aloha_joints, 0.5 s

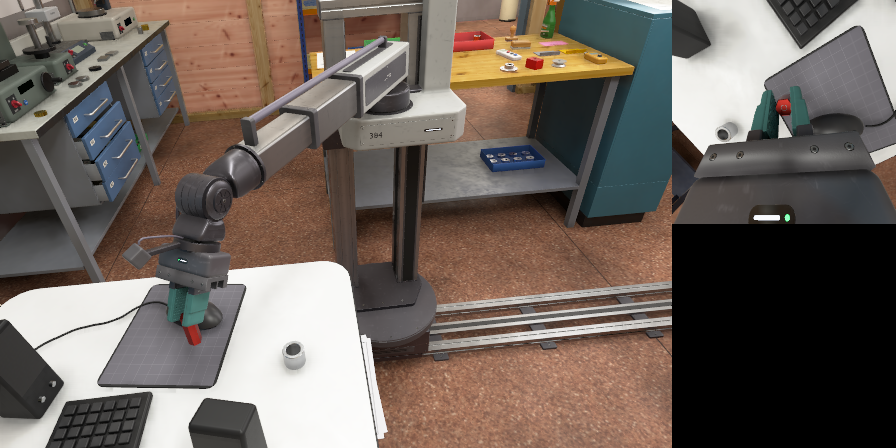R joints 33 173 154 3 -56 -4, 750 -445 112, 49 -27 -83, -49 -87 0, 18. Torso joints 688. Camera 1251 -235 602, -82 5 -57, 10 99 -6
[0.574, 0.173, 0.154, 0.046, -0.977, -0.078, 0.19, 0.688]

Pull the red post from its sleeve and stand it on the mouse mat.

[0.578, 0.174, 0.155, 0.039, -0.978, -0.068, 0.00, 0.688]
